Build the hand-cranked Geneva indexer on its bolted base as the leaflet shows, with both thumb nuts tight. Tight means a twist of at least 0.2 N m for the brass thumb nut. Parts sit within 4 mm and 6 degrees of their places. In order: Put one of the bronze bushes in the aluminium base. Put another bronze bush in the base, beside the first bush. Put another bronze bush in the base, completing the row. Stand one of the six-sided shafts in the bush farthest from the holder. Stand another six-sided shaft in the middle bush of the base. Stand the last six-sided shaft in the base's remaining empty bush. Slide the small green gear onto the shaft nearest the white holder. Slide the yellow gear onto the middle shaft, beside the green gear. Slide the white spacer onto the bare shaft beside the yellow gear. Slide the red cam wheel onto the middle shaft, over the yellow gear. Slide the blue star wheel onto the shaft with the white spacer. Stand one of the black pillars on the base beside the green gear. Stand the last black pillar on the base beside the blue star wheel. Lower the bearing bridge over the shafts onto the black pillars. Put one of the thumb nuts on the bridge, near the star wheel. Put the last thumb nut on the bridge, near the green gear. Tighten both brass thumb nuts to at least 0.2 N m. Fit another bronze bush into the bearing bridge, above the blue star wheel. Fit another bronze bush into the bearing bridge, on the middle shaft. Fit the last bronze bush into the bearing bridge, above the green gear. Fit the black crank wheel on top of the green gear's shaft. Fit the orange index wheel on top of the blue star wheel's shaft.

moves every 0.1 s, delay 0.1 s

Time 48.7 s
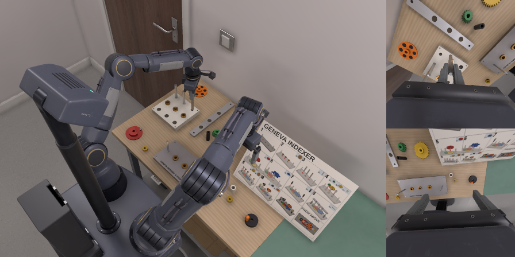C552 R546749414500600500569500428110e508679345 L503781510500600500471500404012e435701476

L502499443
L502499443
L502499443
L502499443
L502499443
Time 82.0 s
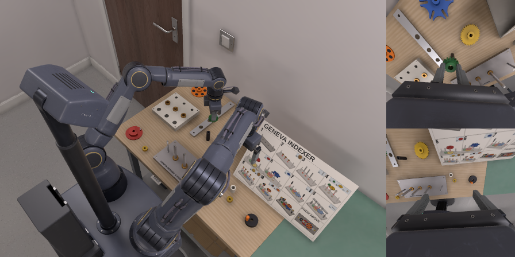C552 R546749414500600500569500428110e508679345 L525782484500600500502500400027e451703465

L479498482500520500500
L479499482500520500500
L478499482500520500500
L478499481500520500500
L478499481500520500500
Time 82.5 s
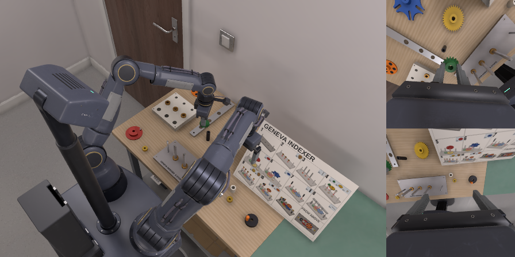C552 R546749414500600500569500428110e508679346 L515782475500600500466500406027e441696465

L478500481500520500500
L478500482500520500500e483493503
L479499482500520500500
L479499482500520500500
L479499482500519501500
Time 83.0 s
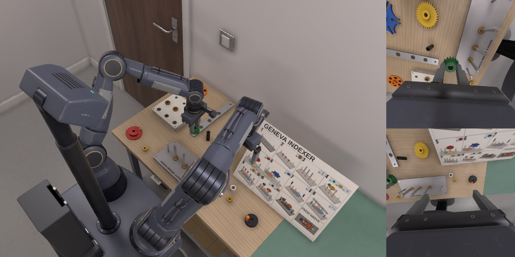C552 R546749414500600500569500428110e508678346 L504782466500600501435501424027e432691465

L478499481500520501500
L479499482499519500500
L479501482499519500500
L481503483500518500500
L488508490500511500500
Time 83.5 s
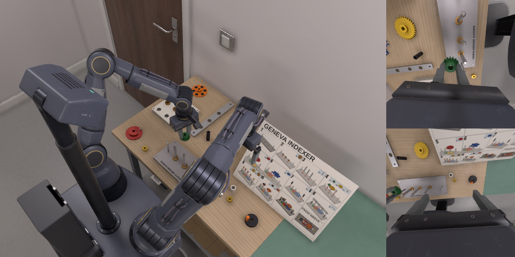C552 R546749414500600500569500428110e508678346 L493782457500600500413500451027e424687464

L495511496
L498509499
hold
hold
hold
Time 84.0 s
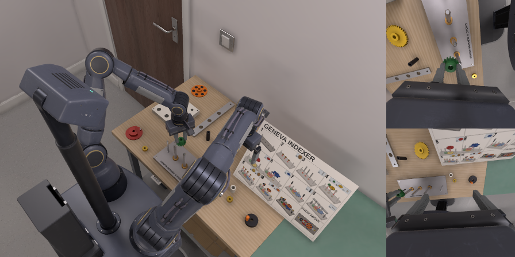C552 R546749414500600500569500428110e508678346 L490786454500600500408500460027e423687465

hold
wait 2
L488500497
L479501495501500500500
L480504496
L489506498
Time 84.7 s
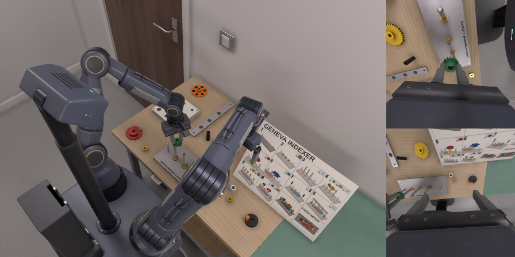C552 R546749414500600500569500428110e508678346 L485786453500600501408501460027e420686463

L495508499
L498509499
L499509499
L499507499
L500504500
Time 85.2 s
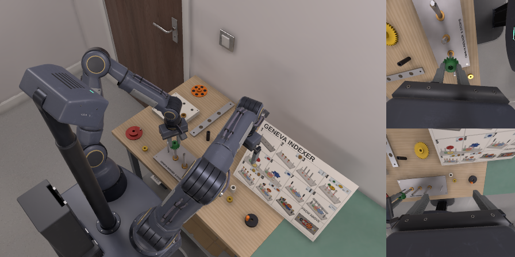C552 R546749414500600500569500428110e508678346 L483791453500600501408500460027e420686464

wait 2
L499499499
L499501499
L499512499
L499524500
L499530500
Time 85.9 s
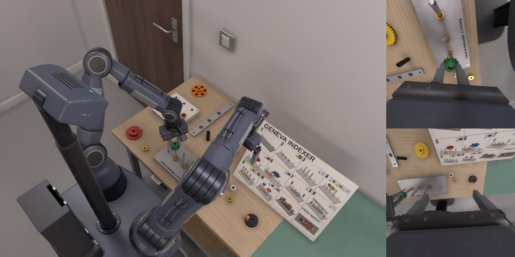C552 R546749414500600500569500428110e508678346 L483793453500600501408500460027e422687465

L499531500
L499530499
L499528499
L499523499
L499515500
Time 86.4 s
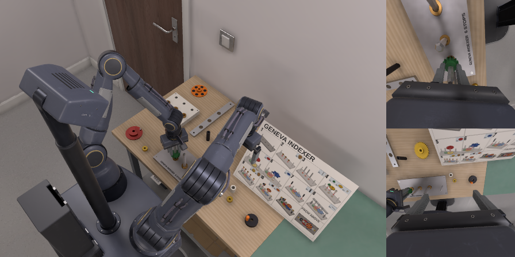C552 R546749414500600500569500428110e508678346 L483809453500600501408500460027e432693468

L499508500
hold
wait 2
L499500500500500500510
L499500500500500500509
hold
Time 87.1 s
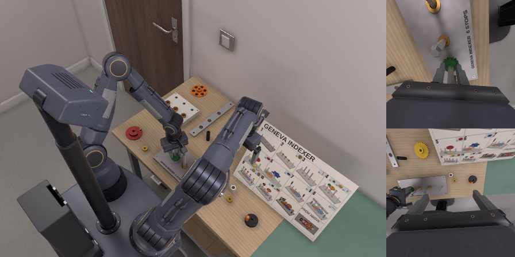C552 R546749414500600500569500428110e508678346 L483813453500600500408500460027e435695469

hold
hold
hold
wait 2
R499518499500500500460 L500487499
R499538499500500500460 L500474499
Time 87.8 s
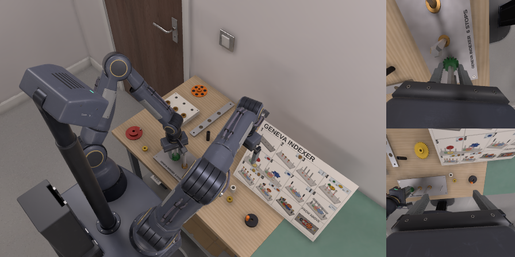C552 R546749414500600500569500428110e508678346 L483813453500600500408500460036e435695469

R499552499500500500460 L500460499
R499554499 L499453500500500500506
R499556499501500500460 L502447500
R500557499501500500460 L507447501
R500557499500500499466 L520454504
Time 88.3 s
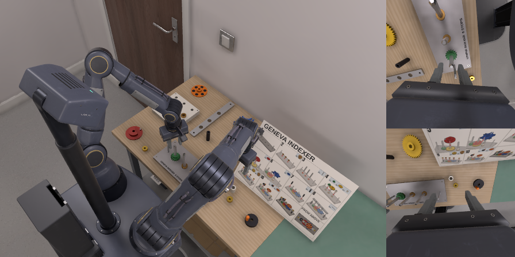C552 R546777414499600500569500428065e513681351 L484791453500600501408501460036e422687465

R500555500 L533465507
R500554500 L544479510
R499552499 L550490511
R499540499501499500500 L552498512
R499527499 L553499512
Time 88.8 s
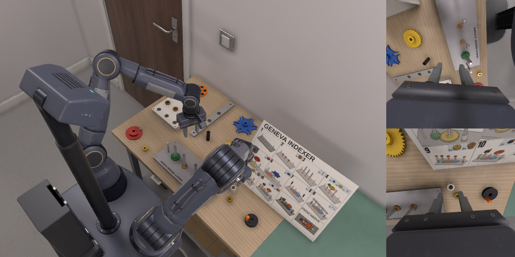C552 R546805413500600499569500428038e523689363 L504778457500600500408500460042e429689464

R500512499 L551500512
L551500512
L552502512
R499499500 L550506512
L546518511
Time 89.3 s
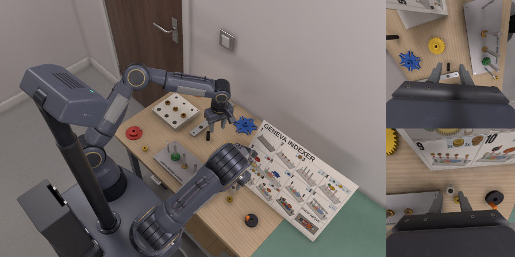C552 R546810413500600500570500428038e525692366 L531778463499600500408500460042e452702464

L538530509
L524542506
L511548503
L502551502e509526508
L499549501
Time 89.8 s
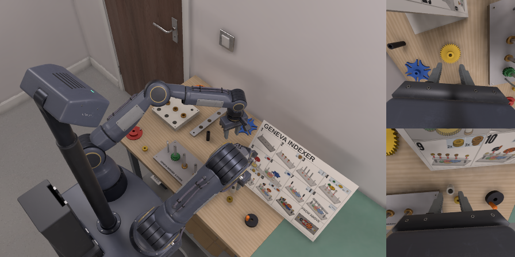C552 R546810413500600500570500428038e525692366 L546797467499600500408500460042e469720461

L499538500
L499525499
L499511500
hold
hold
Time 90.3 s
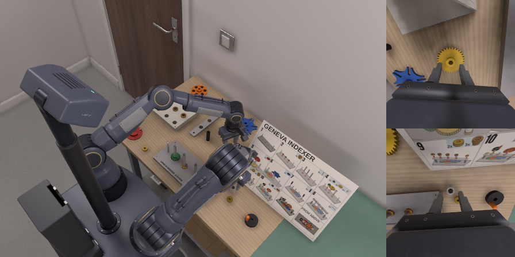C552 R546810413500600500570500428038e525692366 L546812467500600501408500460042e471728463

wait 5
L498508499
L498517499499499500500
L498519499
L499513500500500500460
L499507499500500500460
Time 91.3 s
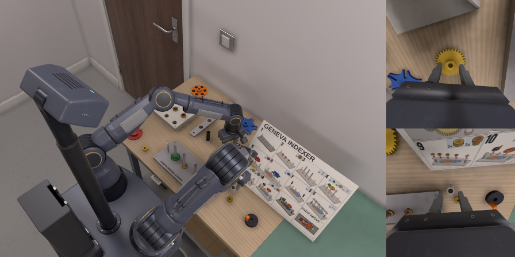C552 R546810413500600500570500428038e525692366 L546817467500600500409500459042e472731464

L499503500500500500460
L499500500500500500466
hold
hold
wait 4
L495488498
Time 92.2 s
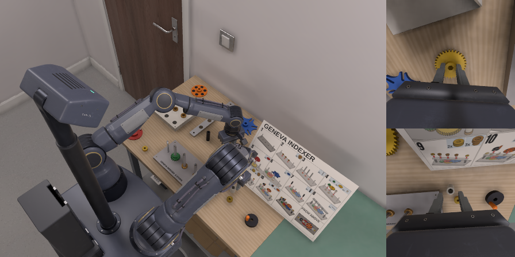C552 R546810413500600500570500428038e525692366 L546819466500600500409500459027e473732464

L490475495500499500500
L479466489500497499500
L468466484500496500500
L461466482500495500500
L461466481499495501500
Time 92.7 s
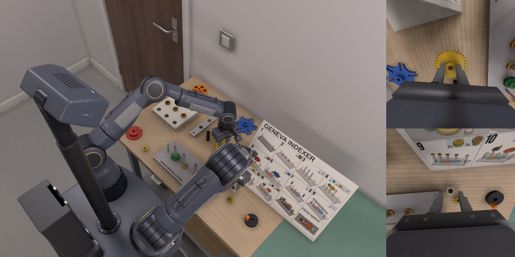C552 R546810413500600500570500428038e525692366 L536806462500600500410500456027e465719465

R499499500 L461466481499494501500
L461466481500494501500
L461467480500495500500
L462468481499495501500
L466473483499496501500e470478497
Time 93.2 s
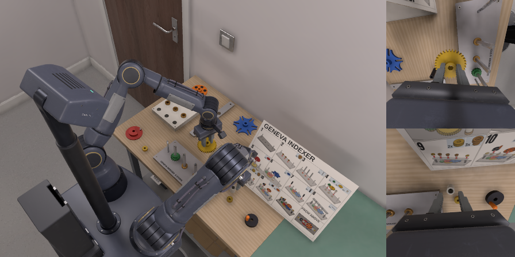C552 R546810413500600500570500428038e525692366 L516790452501600500415501447027e448699464

L472480486500496501500
L483494492
L494505496
L499507499
hold
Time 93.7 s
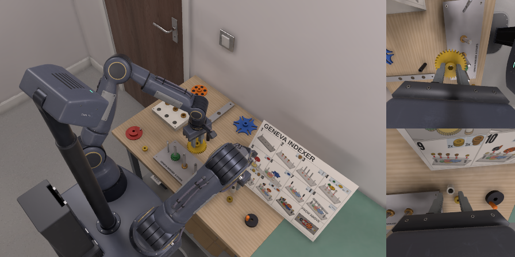C552 R546810413500600500570500428038e525692366 L507785448499600500418499443027e438692462

hold
hold
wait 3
L487500494
L475500488
L469499485499500499500
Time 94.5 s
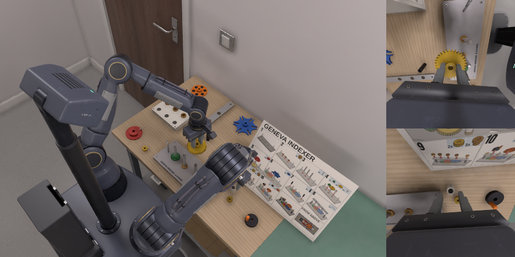C552 R546810413500600500570500428038e525692366 L506786447499600500418499443027e438691462

L472500486
L479503490
L488506494
L494508497
L498509499
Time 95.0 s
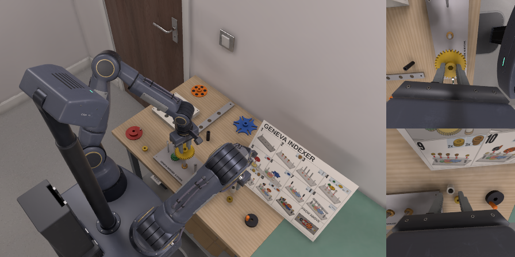C552 R546810413500600500570500428038e525692366 L494787442500600499418500443027e430687461

L499509499
L499508499
hold
hold
hold
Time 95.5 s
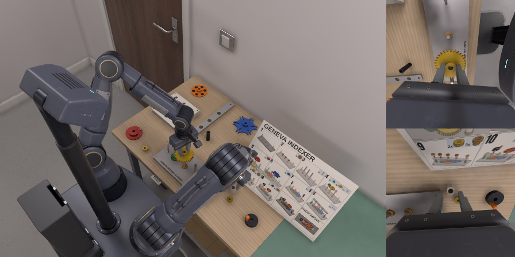C552 R546810413500600500570500428038e525692366 L494791441500600499418499443027e432688461

L500512500
L500525500
L499533499
L499531499
L499529499
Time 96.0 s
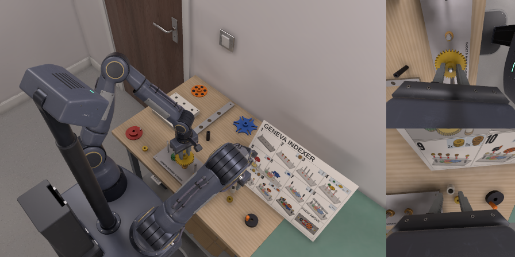C552 R546810413500600500570500428038e525692366 L494800442500600499418499443027e437691462

L499525500
L499518500
L499511500
L499505499
hold
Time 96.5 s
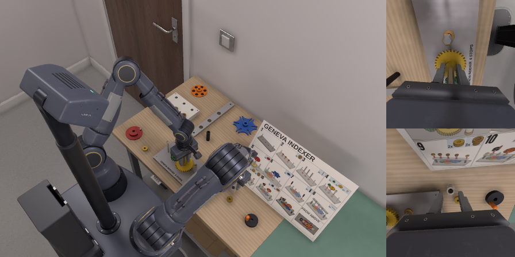C552 R546810413500600500570500428038e525692366 L494812442500600499418499443027e444696463

hold
hold
L499502500
L499504500
hold
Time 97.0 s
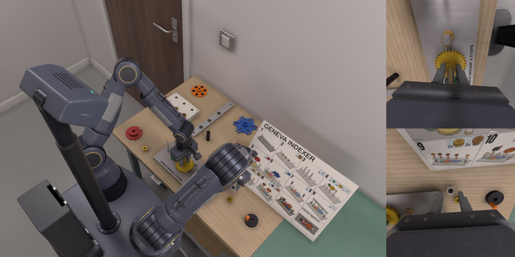C552 R546810413500600500570500428038e525692366 L494813442500600499418499443027e445696463

hold
L499500500500500500510
hold
hold
hold
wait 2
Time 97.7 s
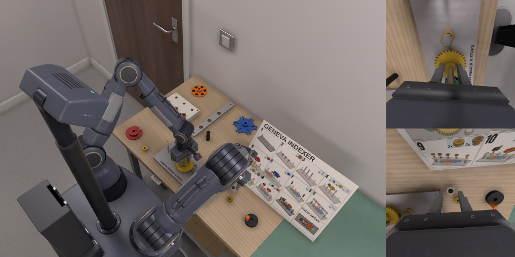C552 R546810413500600500570500428038e525692366 L494813442500600499418499443037e445697464

L500499499
hold
hold
hold
R499510500 L498488500
R499520500 L495479503500499500500
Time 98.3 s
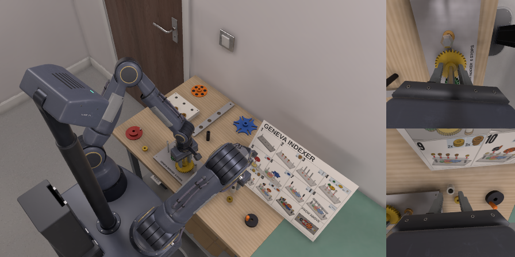C552 R546810413500600500570500428038e525692366 L494813442500600499418499443037e446697463

R499522499 L483483512501493500500
R500516500500501500462 L471495521500486500526
R499509500 L464501527500482500500
R499503500500500499500 L463503529500481500500
R499501499 L462503528500481500500
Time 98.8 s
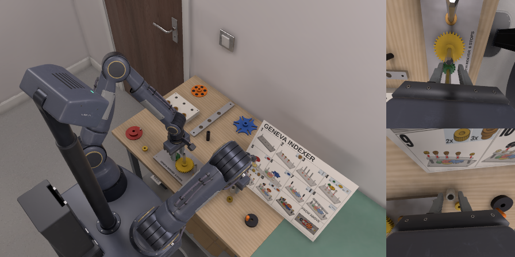C552 R546819414500600500569500428030e529696371 L484808449500600499428499431037e434691465

L462503528500481500500
L462502528500482500500
L463503528501482500500
L463503528501482500500
L464503527500482500500
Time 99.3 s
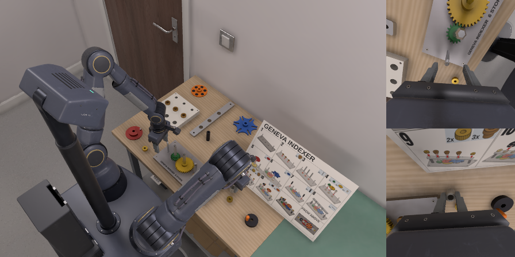C552 R546819414500600500569500428023e528696372 L465810464501600499455500411063e419687466

L462502528500481500500
L463502527500482501500
L462503528500482501500
L464503528500482500500
L464503527501482500500
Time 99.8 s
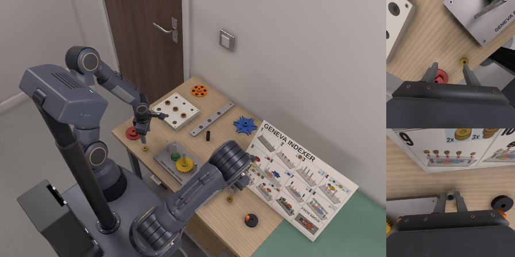C552 R546819414500600500569500428023e528696372 L446812479500600499486499401063e407686466

L465502526501483500500
L472501521500486500500
L481501514500491500500
L490500507500495501500
hold
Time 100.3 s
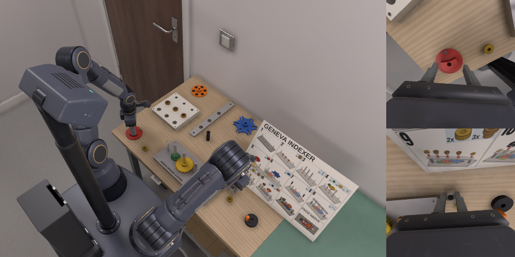C552 R546819414500600500569500428023e528696372 L431813491501600499513499401063e400687467

hold
hold
hold
hold
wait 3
R496488501
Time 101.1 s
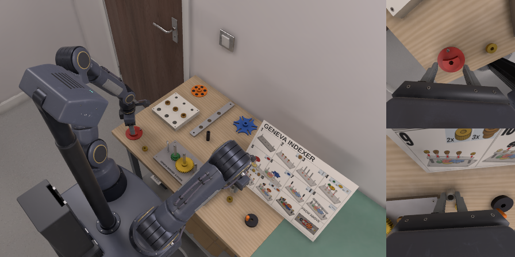C552 R546819414500600500569500428023e528696372 L431813492500600499514499401063e400687467

R491476502
R480467507
R470467510
R465467513 L500500499
R463467513
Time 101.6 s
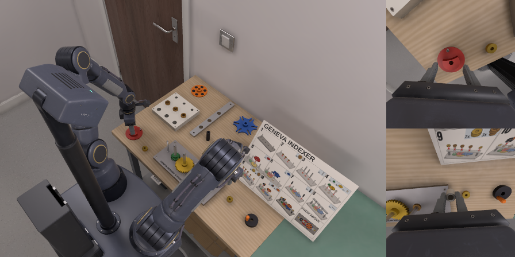C552 R537806417501600500569500428023e521689368 L431813492500600499514499401063e400687467

R463467513
R463467513
R464467512
R465468512
R468474511
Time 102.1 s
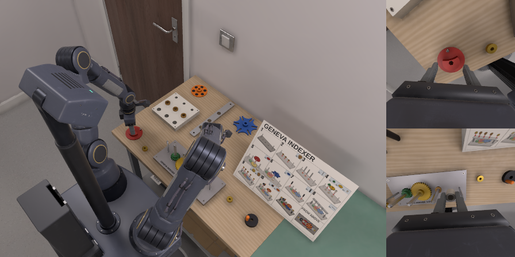C552 R518789425501600500569500428023e510682364 L431813492500600499514499401063e400687467

R475484508
R485496505
R495505502
R500507499
hold
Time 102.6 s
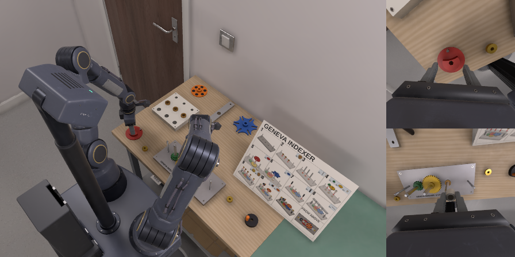C552 R509785428500600500569500428023e506680364 L431813492500600499514499401063e400687467

hold
hold
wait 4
R493502501
R487505503500500501500
R488508502
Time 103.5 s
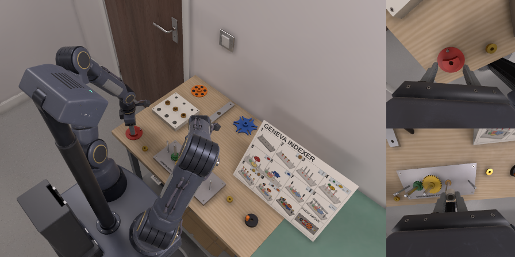C552 R508786428500600500569500428023e506680365 L431813492500600499514499401063e400687467

R495509500
R499510499
R500509499
R500505499
hold
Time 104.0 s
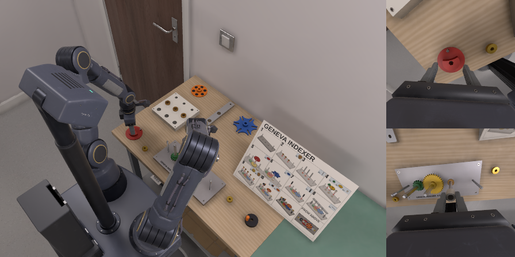C552 R506791429500600500569500428023e506681369 L431813492500600499514499401063e400687467

hold
R500512499e505505507
R500525499e507509516
R500532498e507511521 L500499499
R500531498
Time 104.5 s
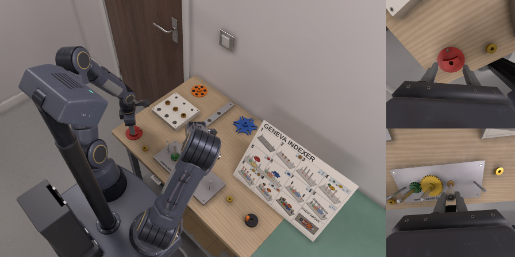C552 R506798429499600500569500428023e508683372 L431813492500600499514499401063e400687467

R500530499
R499529499
R500523499
R500515499
R500507498
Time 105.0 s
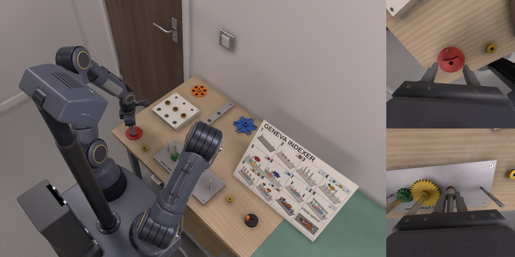C552 R506812429499600500569500428023e510689383 L431813492500600499514499401063e400687467

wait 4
R500500499
hold
hold
R500500499500500500510
R500500499500500500509
hold
hold
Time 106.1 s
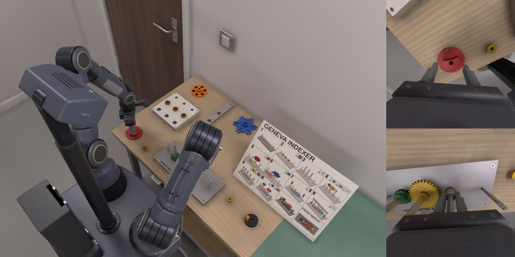C552 R506813429500600500569500428027e510690385 L431813492500600499514499401063e400687467

hold
R500499499
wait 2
R500489499 L500509498501500500500
R500477499 L501518498
R500463499 L501520498
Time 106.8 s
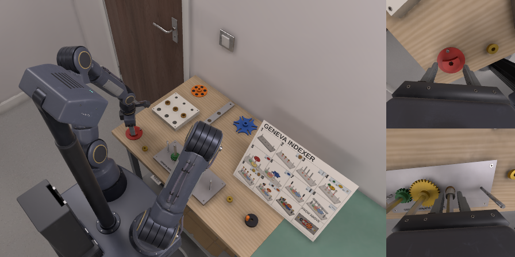C552 R506810429500600500569500428032e510689384 L431816492500600500514500401063e401687468

R500456499 L500514499501500500460
R501449499 L499508499501499500460
R505449498 L500503499500500500460
R518456497500497500500 L500501499500500500460
R532466495500493500500 L500500499500500500490
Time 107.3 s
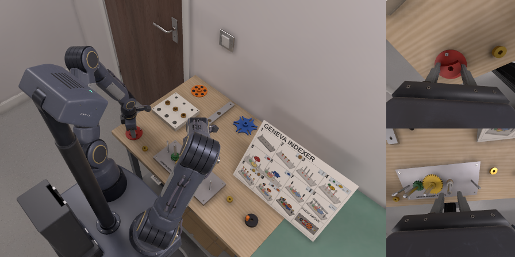C552 R508786429500600500570500428032e507681368 L431821492500600500514500401049e405691473

R543481494499490500500 L500500499500500500490
R551492493499489500500 L500500499500500500490
R553499493500490500500
R553500492500490499500
R552501492500489499500
